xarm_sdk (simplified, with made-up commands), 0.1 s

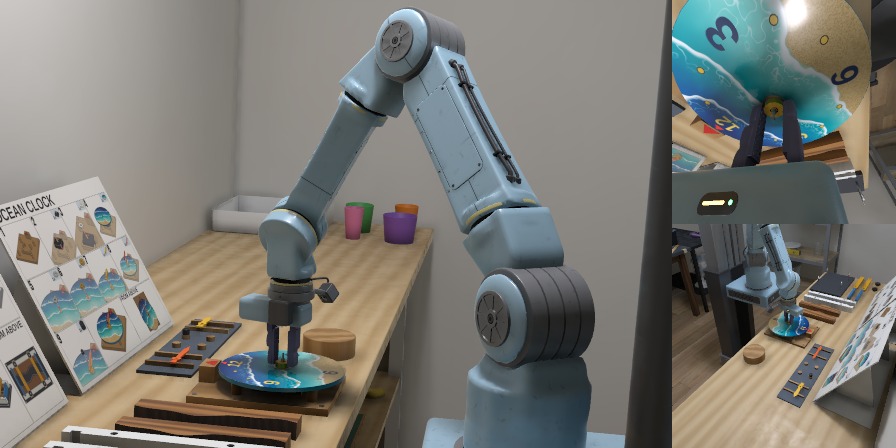R 402 -270 58, -1 0 -100, -96 27 1, 21. Base. Camera 118 1311 534, 14 -98 -17, -99 -15 5
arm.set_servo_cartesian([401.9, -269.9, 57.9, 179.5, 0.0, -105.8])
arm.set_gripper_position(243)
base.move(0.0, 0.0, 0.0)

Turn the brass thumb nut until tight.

arm.set_servo_cartesian([402.6, -268.7, 57.9, 179.5, 0.0, -116.7])
arm.set_gripper_position(0)
base.move(0.0, -0.2, 0.0)
